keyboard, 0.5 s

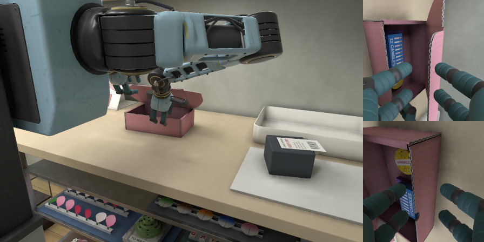R -67 283 872, -3 80 60, -28 57 -77, 38, tips 19 -27 131, 19 27 131, -19 27 131, -19 -27 131. L -179 171 894, 29 56 77, 20 -83 53, 25, tips 19 21 131, 19 -21 131, -19 -21 131, -19 21 131. Base. Camera 1223, 0 33 95, 100 -1 0

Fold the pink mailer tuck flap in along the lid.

R> d5 f22 w15 k1 e7 j3 L> d9 f5 w25 i1
